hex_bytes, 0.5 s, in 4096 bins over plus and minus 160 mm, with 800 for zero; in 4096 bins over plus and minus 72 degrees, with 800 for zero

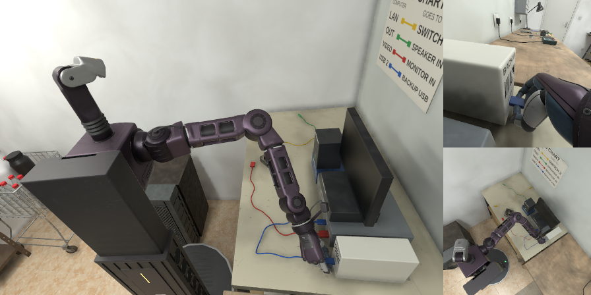R 189 725 305, 56 81 -16, -28 0 -96, 4, tips 10 27 90, 15 50 93, 5 37 55, -8 35 48, -19 35 43. Base. Camera 1632, -11 62 78, 98 18 0

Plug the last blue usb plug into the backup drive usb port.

8068027FA800800800B717F67438187E68CE8298008048368027F78448077EA83A800800800
